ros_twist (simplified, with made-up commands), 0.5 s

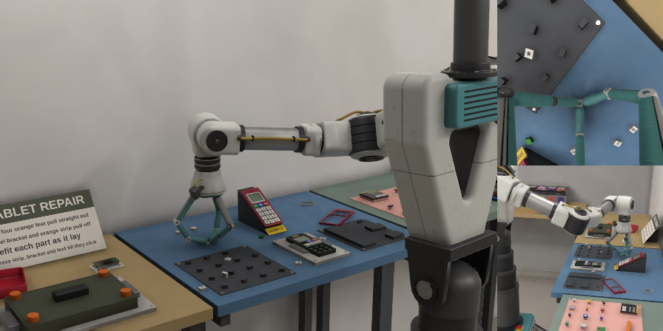R 620 69 -17, 0 0 -100, 100 8 0, 9, tips 0 -11 167, 11 6 168, -9 5 168. Base. Camera -651 942 608, 76 -59 -26, -62 -79 -1

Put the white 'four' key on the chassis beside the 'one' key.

twist: {linear: {x: -0.078, y: -0.060, z: 0.046}, angular: {x: 0.00, y: 0.00, z: 1.02}}
gripper: {position: 0.000}
thumb: {thumb_x: 0.000, thumb_y: 0.000, thumb_z: 0.000}
index: {index_x: 0.000, index_y: 0.000, index_z: 0.000}
middle: {middle_x: 0.000, middle_y: 0.000, middle_z: 0.000}
cmd_vel: {linear: {x: 0.000, y: 0.000}, angular: {z: 0.000}}
